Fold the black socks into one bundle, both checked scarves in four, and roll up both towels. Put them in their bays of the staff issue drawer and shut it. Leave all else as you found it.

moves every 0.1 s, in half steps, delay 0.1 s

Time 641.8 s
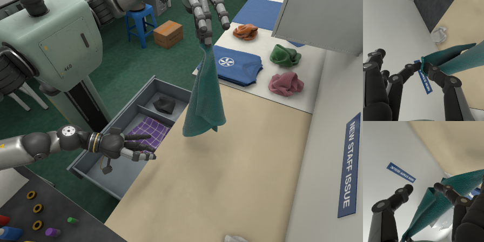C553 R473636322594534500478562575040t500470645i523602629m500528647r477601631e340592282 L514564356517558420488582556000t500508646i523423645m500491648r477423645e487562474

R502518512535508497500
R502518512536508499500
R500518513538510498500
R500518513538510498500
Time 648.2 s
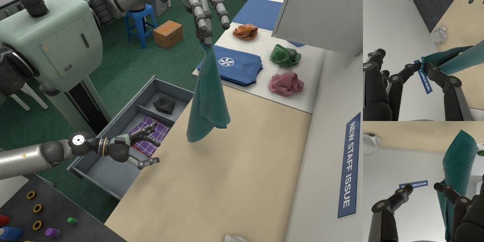C553 R475646328595531506493500600040t500470645i523602629m500528647r477601631e345598281 L514564356517558420488582556000t500508646i523423645m500491648r477423645e487562474

hold
hold
hold
hold
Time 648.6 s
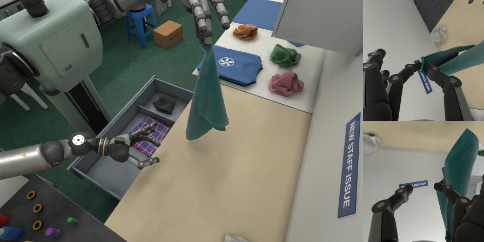C553 R475646328595531506493500600040t500470645i523602629m500528647r477601631e345598281 L514564356517558420488582556000t500508646i523423645m500491648r477423645e487562474

hold
hold
hold
hold
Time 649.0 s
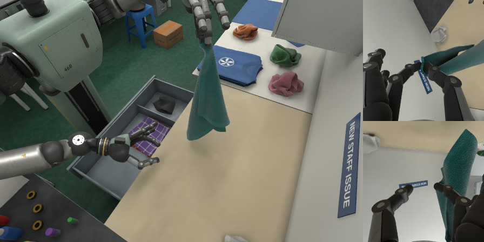C553 R475646328595531506493500600040t500470645i523602629m500528647r477601631e345598281 L514564356517558420488582556000t500508646i523423645m500491648r477423645e487562474

hold
hold
hold
hold
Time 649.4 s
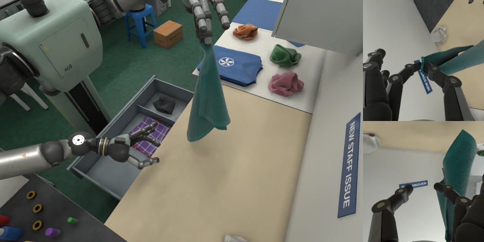C553 R475646328595531506493500600040t500470645i523602629m500528647r477601631e345598281 L514564356517558420488582556000t500508646i523423645m500491648r477423645e487562474

hold
hold
hold
hold
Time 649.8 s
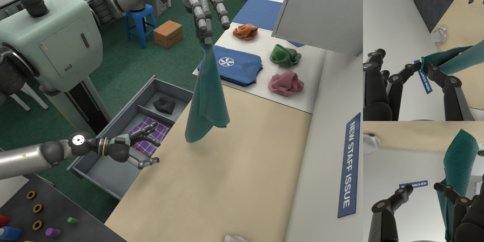C553 R475646328595531506493500600040t500470645i523602629m500528647r477601631e345598281 L514564356517558420488582556000t500508646i523423645m500491648r477423645e487562474

hold
hold
hold
hold
hold
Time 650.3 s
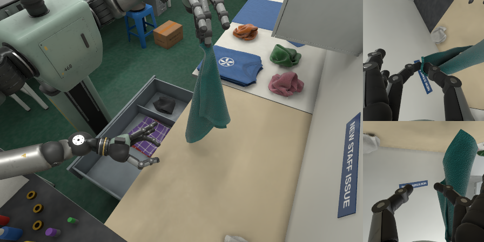C553 R475646328595531506493500600040t500470645i523602629m500528647r477601631e345598281 L514564356517558420488582556000t500508646i523423645m500491648r477423645e487562474

hold
hold
hold
hold
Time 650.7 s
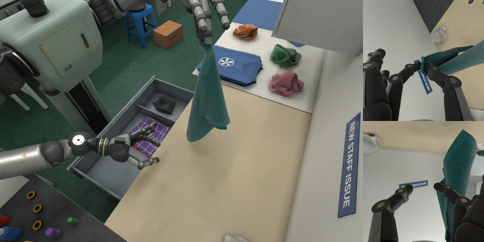C553 R475646328595531506493500600040t500470645i523602629m500528647r477601631e345598281 L514564356517558420488582556000t500508646i523423645m500491648r477423645e487562474

hold
hold
hold
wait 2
R520490508501488497500t500501500m500499500r500502498
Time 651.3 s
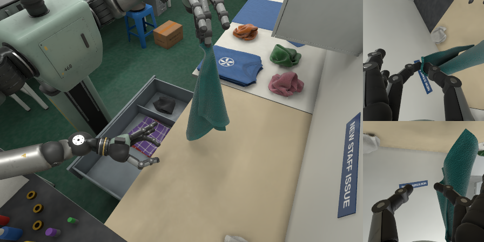C553 R475646328595531506493500600040t500470645i523602629m500528647r477601631e345598281 L514564356517558420488582556000t500508646i523423645m500491648r477423645e487562474

R542482514503476494500t500503499i500500501m500496499e529488498
R550478517505470493500t500506499i500498502m500491498r500499500e542486498
R547480516505470493500t500501500i500500501m500498500r500502498
R548478518504468491500m500502501r500504496
